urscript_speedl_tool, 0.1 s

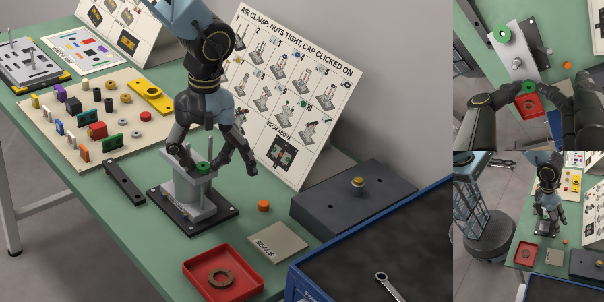R -17 826 1076, 0 100 0, 98 0 18, 26, tips 0 -25 175, 30 99 176, 0 24 177, -30 95 176. Base. Camera 981, 2 60 80, 100 -4 0

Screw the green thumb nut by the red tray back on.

speedl(in_tool([0.005, 0.000, 0.000, -0.04, 0.07, -1.90]), a=5)
rq_move(212)
set_thumb([0.000, 0.000, 0.000])
set_index([0.000, 0.000, 0.000])
set_middle([0.000, 0.000, 0.000])
set_ring([0.000, 0.000, 0.000])
set_base([0.000, 0.000, 0.00])
